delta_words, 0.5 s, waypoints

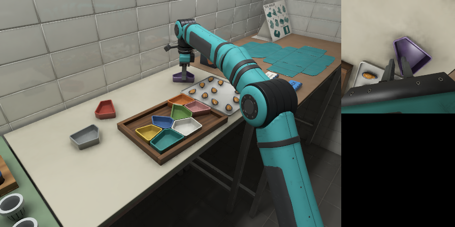R 67 504 1054, 0 100 -1, 5 1 100, 20. Camera 539, 0 57 82, 100 0 0

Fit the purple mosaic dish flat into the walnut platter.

R down 6 tipaway 0
